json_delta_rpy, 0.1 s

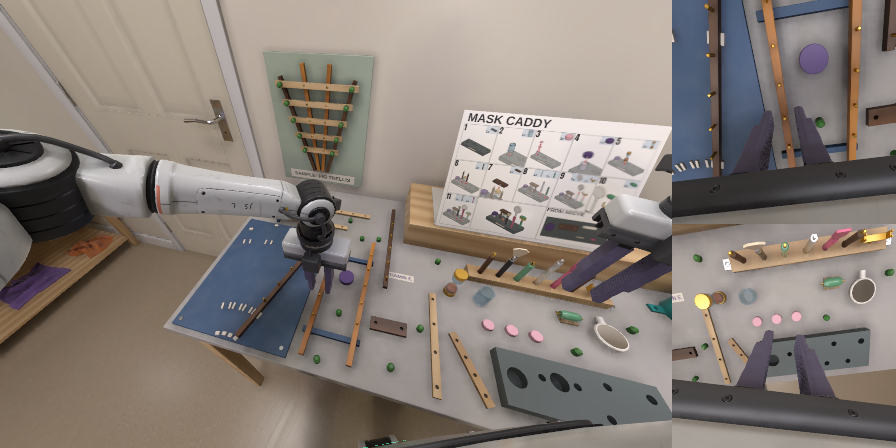R 290 -460 198, 1 0 -100, -62 -79 -1, 30. L 435 -8 55, 0 1 -100, -37 -93 0, 30. Base. Head -7 45. Camera 151 -10 548, 70 -9 -71, -13 -99 0

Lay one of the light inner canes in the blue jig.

{"right": {"position": {"x": -0.2, "y": -0.4, "z": 0.2}}, "left": {"position": {"x": 0.0, "y": -0.4, "z": -0.2}}}
